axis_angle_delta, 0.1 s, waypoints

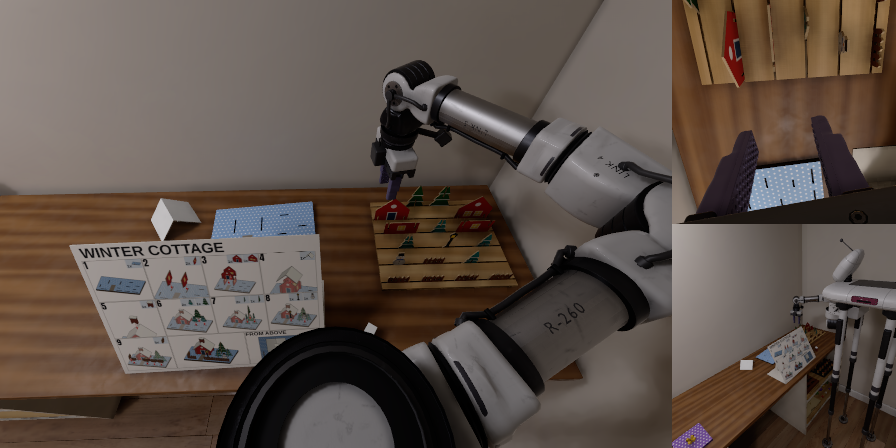R 693 -117 214, 0 0 -100, -98 -19 0, 42. Base. Head 0 53. Camera 244 0 665, 61 0 -80, 0 -100 0

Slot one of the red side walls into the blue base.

position: 0.6 -1.6 -2.3; rotation: -0.16 -0.23 0.96 1.0; gripper: 2.3
base: 0.0 0.0 0.0
head: 0.0 -0.6
